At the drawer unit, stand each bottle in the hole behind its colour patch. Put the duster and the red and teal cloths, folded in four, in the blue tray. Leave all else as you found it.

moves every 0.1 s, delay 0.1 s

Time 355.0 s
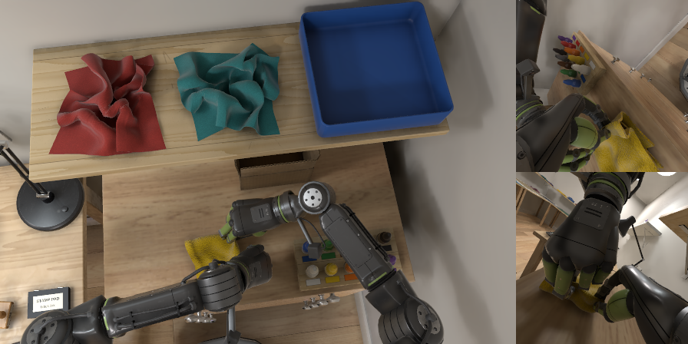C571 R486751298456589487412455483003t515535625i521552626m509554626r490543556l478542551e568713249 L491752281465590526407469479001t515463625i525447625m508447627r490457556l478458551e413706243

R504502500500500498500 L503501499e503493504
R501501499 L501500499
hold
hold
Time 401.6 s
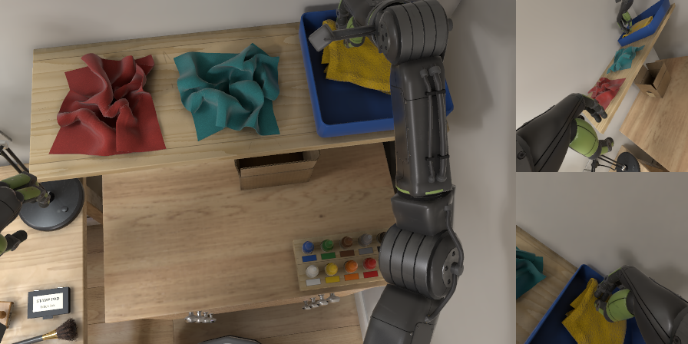C571 R535658363498599510487490599000t515541623i524555625m506556624r490541565l479539559e554652272 L421651285497598521462518409037t515479624i523428625m507427625r490460566l478461560e363659227

Rm500501501
hold
hold
R499501498
R499504498
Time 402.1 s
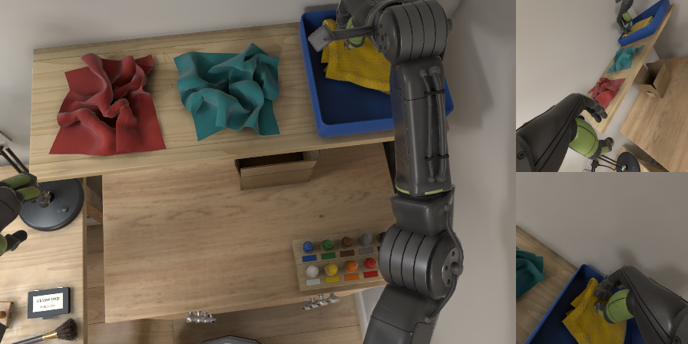C571 R535658363498599510487489599006t515536624i523557625m506557625r490540566l479539559e553652272 L421651285497598521462518409037t515479624i523428625m507427625r490460566l478461560e363659227

R500505498
R500504498
R499504498
R499505498
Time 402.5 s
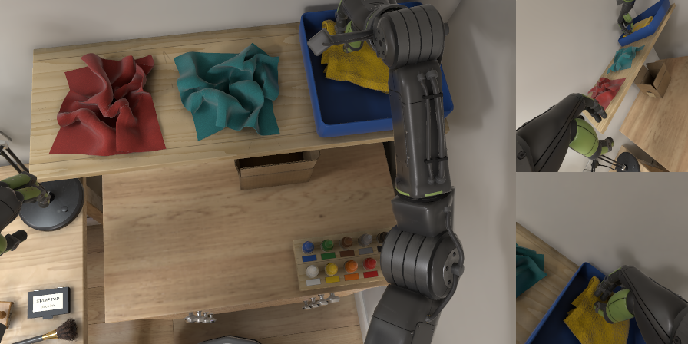C571 R535660363498599511487489599005t515537624i523557625m506557625r490540566l479539559e555654272 L421651285497598521462518409037t515479624i523428625m507427625r490460566l478461560e363659227

R500505498
R500506499t501500501
R500498498t501499501m500501501
hold
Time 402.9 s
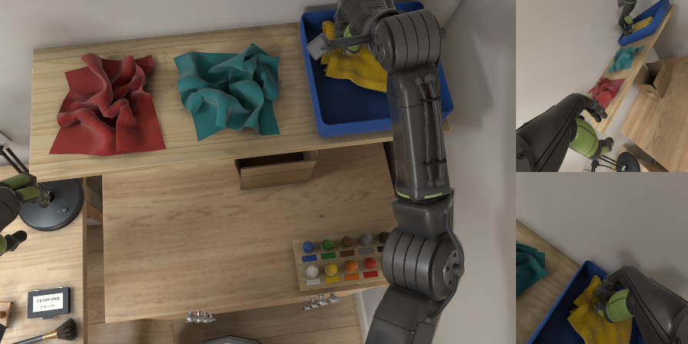C571 R535662363498599511487489599005t515537624i523557625m506557625r490540566l479539559e555656272 L421651285497598521462518409037t515479624i523428625m507427625r490460566l478461560e363659227

hold
R500501499
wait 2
Rt500498500
R500500496m500502500
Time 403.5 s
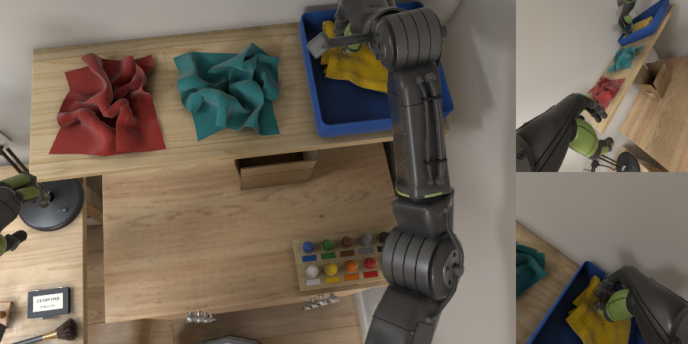C571 R535661363498599511487489599005t515537625i523557625m506557625r490540566l479539559e555656272 L421651285497598521462518409037t515479624i523428625m507427625r490460566l478461560e363659227

R501500494
R501500493
R501499492m500501501
R501500492
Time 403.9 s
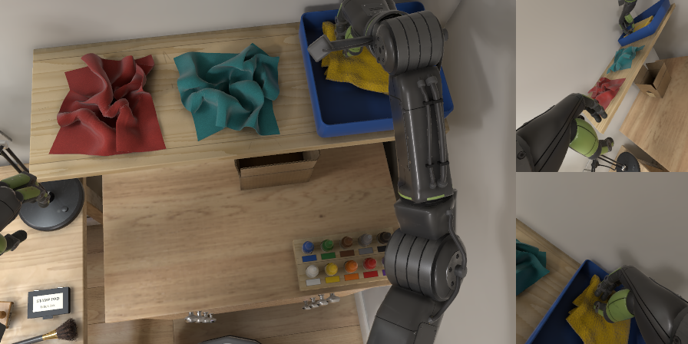C571 R536661362498599511487489599006t515537624i523558625m506558625r490540566l479539559e557657271 L421651285497598521462518409037t515479624i523428625m507427625r490460566l478461560e363659227

R501500492
R501500493t500498501
R501500493
hold
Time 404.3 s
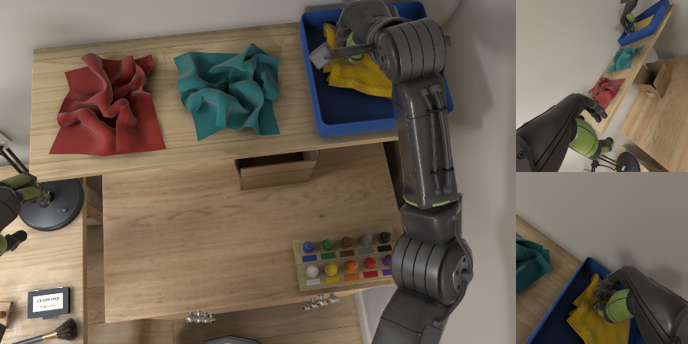C571 R536661359498599511487489599006t515536624i523558625m506558625r490540566l479539559e559658270 L421651285497598521462518409037t515479624i523428625m507427625r490460566l478461560e363659227

hold
Rm500500501
hold
R500500498
R500500495m501500500
R501500493
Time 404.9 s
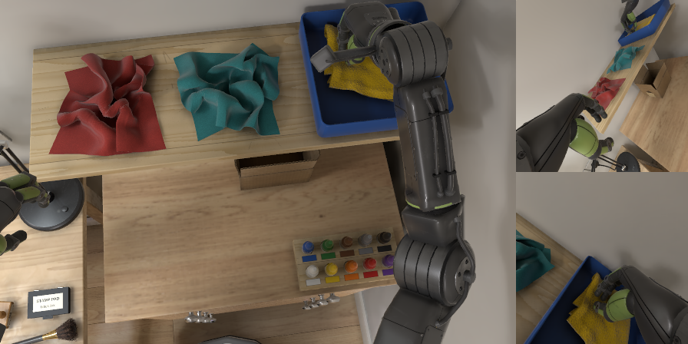C571 R536661358498599511487489599006t515536625i523558625m506558626r490540566l479539559e560659270 L421651285497598521462518409037t515479624i523428625m507427625r490460566l478461560e363659227

R501500492t500498500
R501500492
R501500492m499500500
R501500492
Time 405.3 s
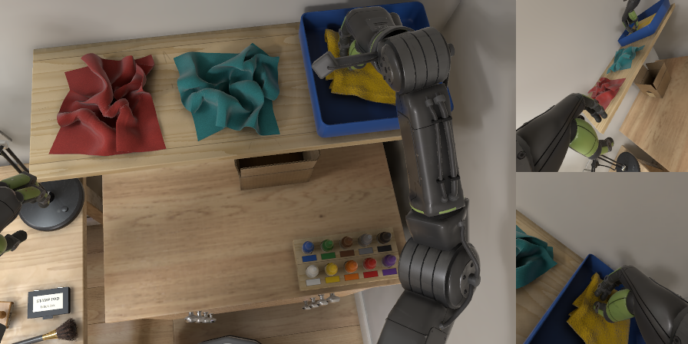C571 R537661356499599511487489599006t515536624i523558625m507558626r490540566l479539559e563660269 L421651285497598521462518409037t515479624i523428625m507427625r490460566l478461560e363659227

R501500492
R501500493
R500500495
R500500497
